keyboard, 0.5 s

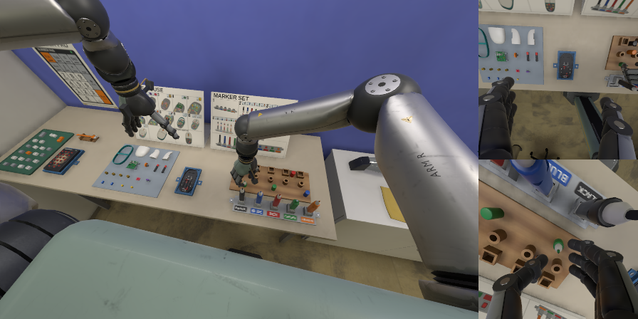R 27 625 348, 0 100 0, -91 0 -42, 31, tips 0 -25 145, 23 23 147, 0 24 146, -23 23 146. L -286 380 388, 0 100 0, 98 0 -21, 126, tips 0 76 145, 23 -74 147, 0 -74 147, -23 -74 147. Base. Camera 709, 0 81 58, 100 0 0

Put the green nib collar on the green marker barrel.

R> d2 f20 w2
